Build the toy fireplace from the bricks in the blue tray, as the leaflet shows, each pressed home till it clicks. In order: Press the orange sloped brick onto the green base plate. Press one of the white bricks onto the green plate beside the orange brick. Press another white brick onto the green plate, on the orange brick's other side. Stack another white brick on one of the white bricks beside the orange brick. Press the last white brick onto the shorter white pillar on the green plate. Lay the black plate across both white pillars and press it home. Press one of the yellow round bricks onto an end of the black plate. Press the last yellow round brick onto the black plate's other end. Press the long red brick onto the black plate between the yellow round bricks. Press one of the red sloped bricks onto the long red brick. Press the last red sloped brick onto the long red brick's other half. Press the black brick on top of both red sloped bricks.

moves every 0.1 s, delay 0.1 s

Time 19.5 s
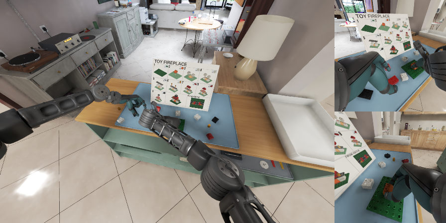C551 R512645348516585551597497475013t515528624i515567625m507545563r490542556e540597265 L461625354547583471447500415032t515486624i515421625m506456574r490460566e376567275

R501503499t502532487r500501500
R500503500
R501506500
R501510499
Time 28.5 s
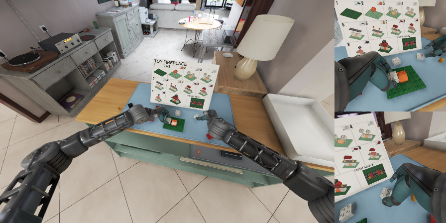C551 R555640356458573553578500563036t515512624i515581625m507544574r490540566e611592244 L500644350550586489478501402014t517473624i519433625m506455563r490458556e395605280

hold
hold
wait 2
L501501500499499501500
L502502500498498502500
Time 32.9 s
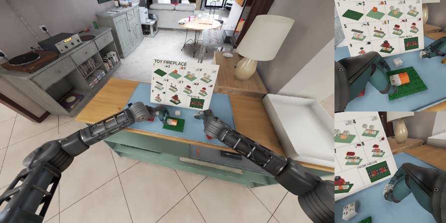C551 R550642359456574551576500566014t515526624i515566625m507544571r490541562e607593247 L498641351548587489481498402034t515487624i515419625m506457574r490460566e394603281

R473495487500482500500m500500497r500500497 L449495504499504496500
R474498487500482500500 L448501504499504495500
R475499488500481501500i506470488m500500497r500501497e503492500 L447501504500505495500
R474500488500481501500e502488502 L447502504500505495500
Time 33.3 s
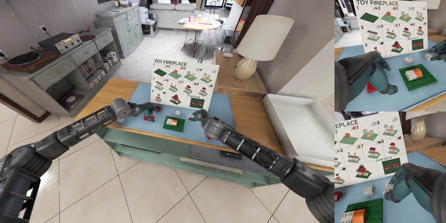C551 R538639353445574538557500582013t515527624i515567625m507544567r490541559e609591246 L478638353552584486476498403034t515487624i515419625m506457574r490460566e381598273

R474500488500482501500m500500497r500501498e499490504 L447502505499505495500
R473501488500483500500 L447502505498505495500
R474503489500486500500 L447501505499505494500
R482506492500492500500i506469487m500501499r500502499 L448502504499505495500
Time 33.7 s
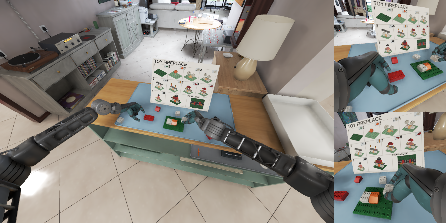C551 R527639347436574523533500594013t515527624i515567625m507544564r490542556e609587247 L456638355556580481469499405034t515487624i515419625m506457574r490460566e372595265

R491508495 L448502504499505495500
R497507498 L450502504499505495500
R499504500 L452502504499505496500
L458502503499504497500
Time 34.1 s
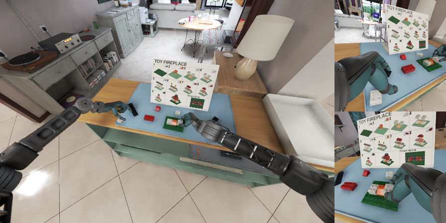C551 R521642345435574518527500596014t515527624i515567625m507545563r490544555e608588248 L434639356561576476463500407034t515487624i515419625m506457574r490460566e369596261

L465503502499503498500e500498500
L477506501
L487508500500501499500
L495507499
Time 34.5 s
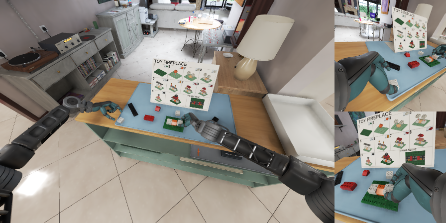C551 R521642345435574518527500596014t515527624i515567625m507545563r490544555e608588248 L420640357562573472459500409034t515487624i515419625m506457574r490460566e369595261

hold
hold
hold
R500502500
R500504500501499500500
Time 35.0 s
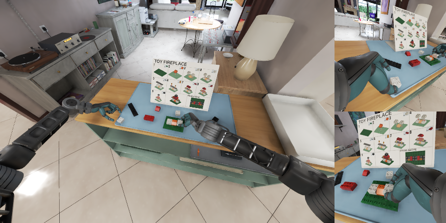C551 R521642345435574518527500596014t515527624i515567625m507545563r490544555e607588248 L418641357563573472458501409034t515487624i515419625m506457574r490460566e369596261

R499506501
R499506501501500500500
R499504501501500500500
R500503502
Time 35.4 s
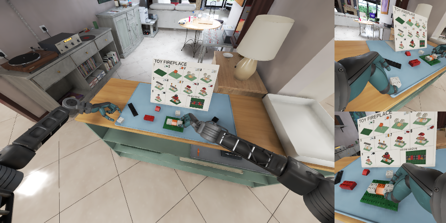C551 R521644345435573518526499597014t515527624i515567625m507545563r490544555e607590248 L418641357562573472458501409034t515487624i515419625m506457574r490460566e369596261

R500503502
R499504502
R499503502
R499502502
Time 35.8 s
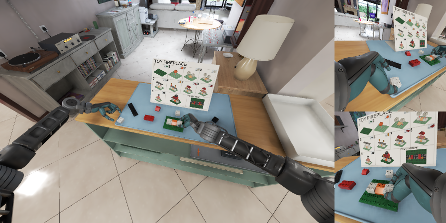C551 R521645346435573519526498597014t515527624i515567625m507545563r490544555e606591248 L418641357562573472458501409034t515487624i515419625m506457574r490460566e369596261

R501501501
R502501500
R501501499t502530489
R500501499
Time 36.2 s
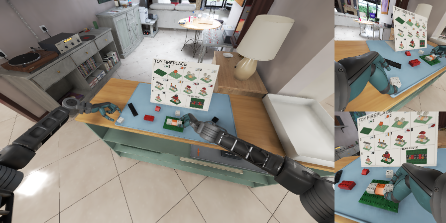C551 R521646347434573519526498597014t515527624i515567625m507545563r490544555e606591249 L418641357562573472458501409034t515487624i515419625m506457574r490460566e369596261

R500506499
R500511498
R501515497e499505499
R501516496
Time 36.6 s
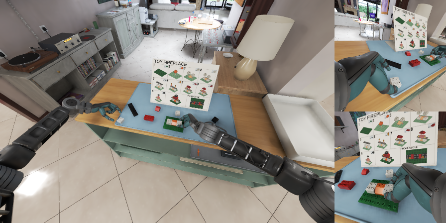C551 R521646346434573519526498597014t516527624i515566625m507545563r490544555e606592248 L418641357562573472458501409034t515487624i515419625m506457574r490460566e369596261

R500516496
R500516495t501531488i505471488
hold
hold
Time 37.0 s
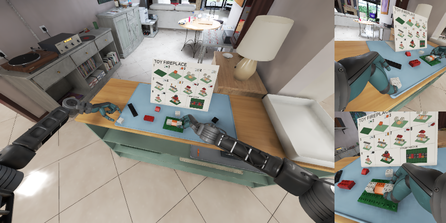C551 R521648346434572520525497597014t518526624i516566625m507545563r490544555e606592248 L418642357562573472458501409034t515487624i515419625m506457574r490460566e369596261

R499507498t500524492i502477492 L502505497t500493500i500505500
R499501500t499508498i500492498 L505509495499500501500
R499500500t499499500i499501500 L507512494i500505500
Rt500497500i499503500 L507511496t500496500i500505500
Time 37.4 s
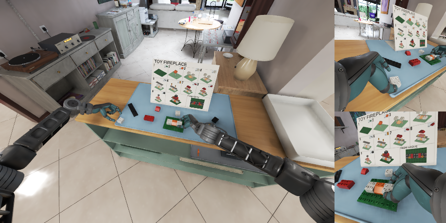C551 R521647346434573519526498597015t519526624i518567625m507545563r490544555e606591248 L419643356562573472458500409028t515482624i515422625m506457574r490460566e369597260

R500500500t500495500i500504500 L506509497t500497500i500505500
R500498500t499493500i499507500m500499505r500498504 L505508497499500500500t500497500i500505500
Rt498495500m500499506r500499505 L504507498t500496500i500505500
Rt497498500i498503500m499500506r500499505 L503507499t500496500i500505500
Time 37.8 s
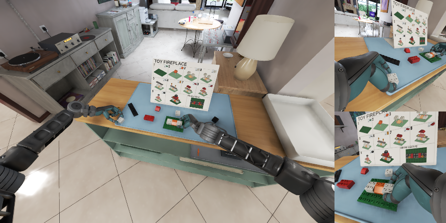C551 R521647346435573519526499597022t518521624i517572625m507545564r490543556e606591248 L422647355562573471458499409021t515478624i515428625m506457574r490460566e369598260

Rm499500506r500499506 L502504499t500496500i500505500
Rm500499505 Lt500496500i500505500
Rm500499504r500498504 Lt501490497i502511497m500500499r500500499
Rm500500502 Lt502478493i503522492m500500497r500500497
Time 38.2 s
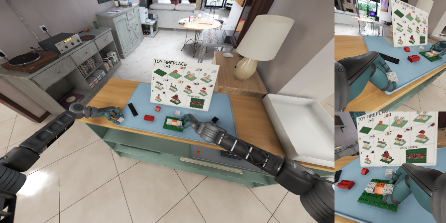C551 R521647346435573519526498597026t515519624i515575625m506544572r490541564e606591248 L423649354562573471458499409016t515475625i515431626m506457574r490460566e370599260

Lt503469488i505531487
Rr500500501 Li505529488m500500497r500500497
R501494500t500496500i500504500 L501495500t503468488i505530488m500500497r500500497
R504484499 L502485500m500500497
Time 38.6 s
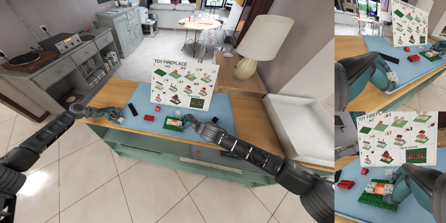C551 R521647346435573519526498597025t515519624i515575625m506543574r490540566e606591248 L423649354562573471458499409014t515474624i516434625m506457571r490460563e370599260

R509478505500498500500 L511478499501500500500m500500497r500500497
R515478515499494500500e501467507 L526480499501499500500
R520482524498492500500 L538486498500498500500t504469488m500500497r500499497
R520486527499492499500e490474513 L544491498500497499500
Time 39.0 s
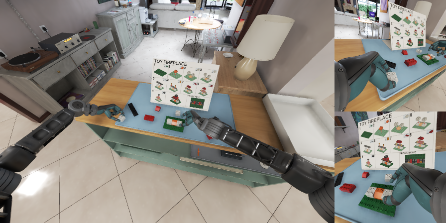C551 R525640348434573516522499597031t515515624i515579625m506544574r490540566e608584249 L428642354562573472459500409013t515473624i515433625m507457567r490460559e368596259

R517492526500492499500e489497510 L545495497500497499500m500500497r500499498
R513496522500493500500e490511507 L548497496500496500500
R511497519500495501500 L553497496500495500500
R508498513500497500500 L557498496500495500500m500499499r500498499
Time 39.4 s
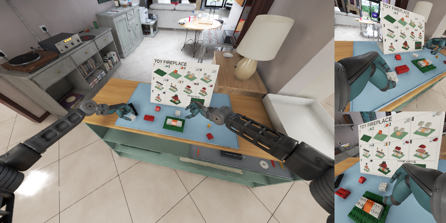C551 R532635359433574508512500599031t515515624i515579625m506544574r490540566e604579253 L446639353563573475463500407013t515473624i515433625m507457564r490459557e370597261

R504499506500498500500 L557497496500495500500e513502515
L558497496500495500500e516502518
R500500500500500500500 L557497496501495500500
L556498496501495500500
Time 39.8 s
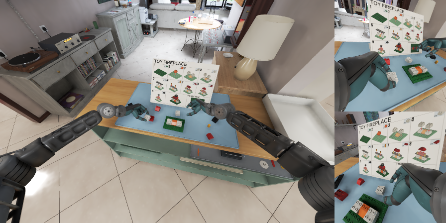C551 R534635362433574506509500600031t515515624i515579625m506544574r490540566e602582254 L470638351565573479470500405014t515473624i515433625m507456563r490457556e375598267

L554497497500496500500
L547499497500496500500
L539501498500497500500
L527504498
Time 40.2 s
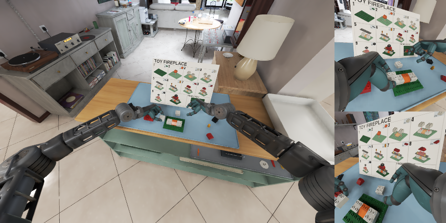C551 R534635362433574506509500600031t515515624i515579625m506544574r490540566e602582254 L493637350566573484475501403014t515473624i515433625m507456563r490457556e385602275

L515507499
L505508500500499500500
L502505500
L501502500
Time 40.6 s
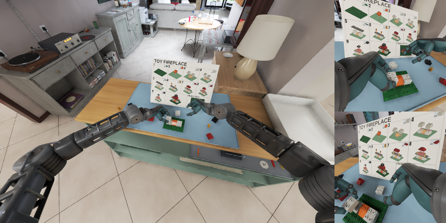C551 R534635362433574506509500600031t515515624i515579625m506544574r490540566e602582254 L500640349566573485477501403014t515473624i515433625m507456563r490457556e391605277

R500500500
hold
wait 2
L501501500
L501501500499499500500
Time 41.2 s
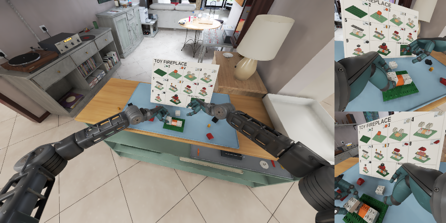C551 R534635362433574506509500600031t515515624i515579625m506544574r490540566e602582254 L501640349567573485477501403014t515473624i515433625m507456563r490457556e391605277

L502501500
L501501500
L501502500
L501503501
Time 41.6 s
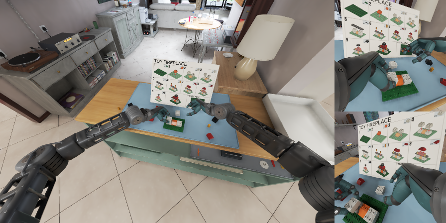C551 R534635362433574506509500600031t515515624i515579625m506544574r490540566e602582254 L501641350567573485478500402014t515473624i515433625m507456563r490457556e391605278

L502504501
L501504501
L501503501
L501502502
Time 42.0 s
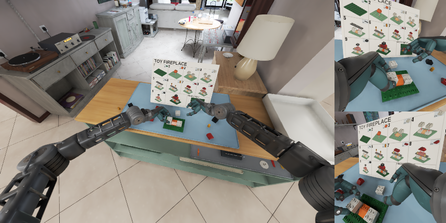C551 R534635362433574506509500600031t515515624i515579625m506544574r490540566e602582254 L502642350567573485478500402014t515473624i516433625m507456563r490457556e392606278

L500502502
L499502501
L499501499
L500502498
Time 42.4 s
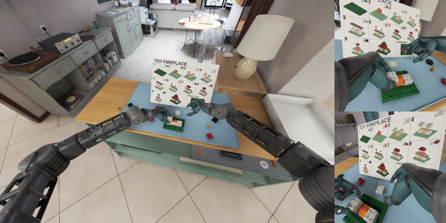C551 R534635362433574506509500600031t515515624i515579625m506544574r490540566e602582254 L502642350567573485478500402014t516473624i516433625m507456563r490457556e392606278

L500506498
L500511498
L499516497499500501500e500501499
L499518496
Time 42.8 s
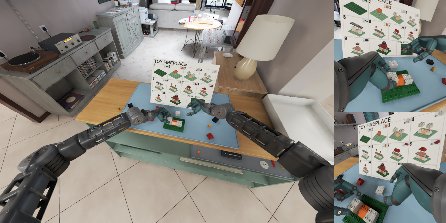C551 R534635362433574506509500600031t515515624i515579625m506544574r490540566e602582254 L502643350567573485478501402014t517473624i516433625m507456563r490457556e392606277

L499517496
hold
hold
R494505502t500497500i500502500 L500508497t500484495i502516495
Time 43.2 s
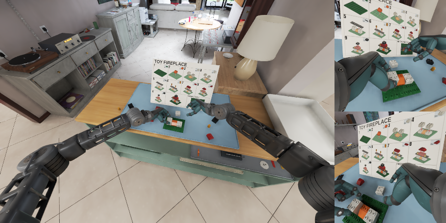C551 R534635362433574506509500600031t515515624i515579625m506544574r490540566e602582254 L502644350568572485478501403014t518473624i517434625m507456563r490457556e392606277

R487509507 L500501499t499500500i500501500
R482512510i500502500 L500501500t500502500i500498500
R483512510 L500501500t500504500i499496500
R486510509 L500499499t499510500i499490500m500501503r500501502
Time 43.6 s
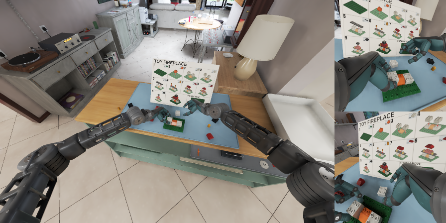C551 R529638366433574506509500600035t515512624i515581625m506544574r490540566e597584257 L501644350566573485478500402018t518476624i517431625m507456563r490457556e392606278

R489507507 L500495500t498514500i499485500m500500506r500502506
R494504504 L497486501t498510500i499490500m500501507r500503507
R498501502 L491478503t498504500i499496500m500500506r500502506
L479476510502505504500m500500505r500501505
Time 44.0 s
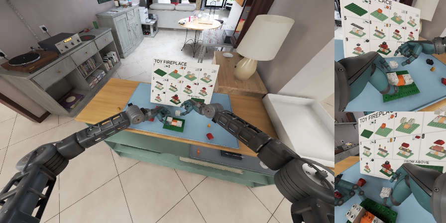C551 R525641368433574506509500600035t515512624i515581625m506544574r490540566e591587260 L501640350566573485478499402036t516488624i516418625m507457569r490460562e392605278

L467481516503510509500
L462488519504513511500m500500502
L462494519504513512500
L465499517505514512500
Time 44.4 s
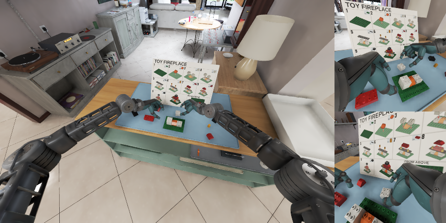C551 R525641368433574506509500600035t515512624i515581625m506544574r490540566e591587260 L487634357554581480465500406036t515488624i515419625m507457573r490460566e389598279

L468499516506514512500
L469500516507514512500m500500501
L470500516507514511500
L470501515507514511500e503491505
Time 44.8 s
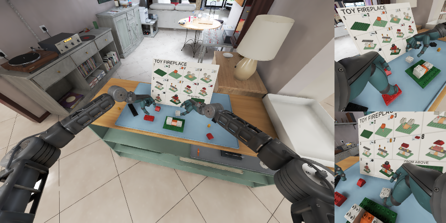C551 R525641368433574506509500600035t515512624i515581625m506544574r490540566e591587260 L473634364536591478447500415036t515488624i515419625m507457574r490460566e389595281

L470501514508514511500e502490504
L468501514509513510500
L468501515509513510500
L467501515510514509500
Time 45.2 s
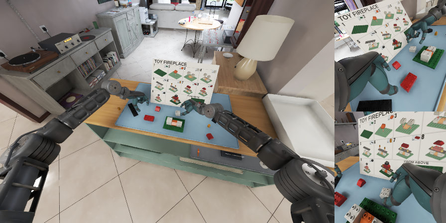C551 R525641368433574506509500600035t515512624i515581625m506544574r490540566e591587260 L459634370518597484432501427036t515488624i515419625m507457575r490460566e390592282

L466501516510514509500
L465502516509512508500
L468503515509511506500
L476507510507508505500
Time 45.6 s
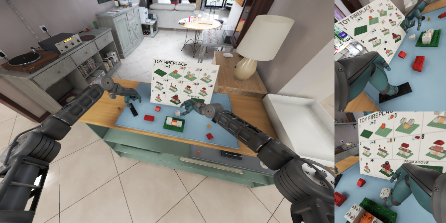C551 R525641368433574506509500600035t515512624i515581625m506544574r490540566e591587260 L444635377504600495419500441036t515488624i515419625m507457575r490460566e391591283

L484510506505505503500
L493508503502503502500
hold
hold
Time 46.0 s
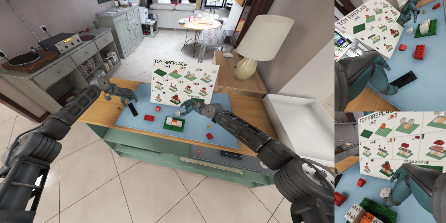C551 R525641368433574506509500600035t515512624i515581625m506544574r490540566e591587260 L438638379500600500415500447036t515488624i515419625m507457575r490460566e391591283

hold
R497505500t500506500i500495500 L499500500
R494510500
R492512500500501500500i500495500
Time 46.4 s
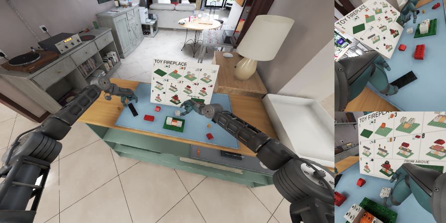C551 R525642368433574506509500600034t515513624i515580625m506544574r490540566e591587260 L438638379500600500415500447036t515488624i515419625m507457575r490460566e392591284

R492511501t500504500i500495500
R494510501
R496509501t500503500i500496500
R496507500t500503500i500496500
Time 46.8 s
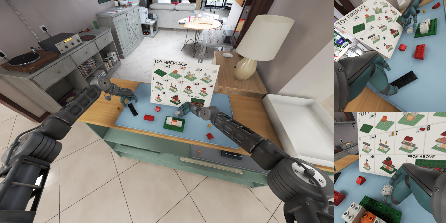C551 R522647369433574506510500600024t515519624i515573625m506544574r490540566e588590261 L438638379500600500415500447036t515488624i515419625m507457575r490460566e392591284

R496506500t500503500i500496500
R497504500t500504500i500496500
Ri500496500
Rt500504500i500496500
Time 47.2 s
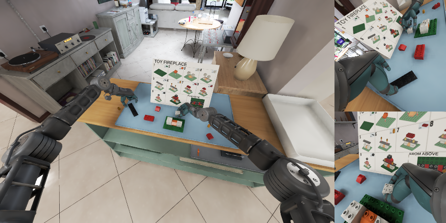C551 R521649369433574506510500600019t515523624i515570625m506544574r490540566e587591261 L438638379500600500415500447036t515488624i515419625m507457575r490460566e392591284

Rt500501500i499500500
R500499500t500510498i501489497m500500499r500500499e501494501
R500491499500500499500t501522493i503478492m500500497r500500497e504489501
R501481498t503531489i505469488e508483500
R502478488500503499500i505471488m500500497r500500497e518471497
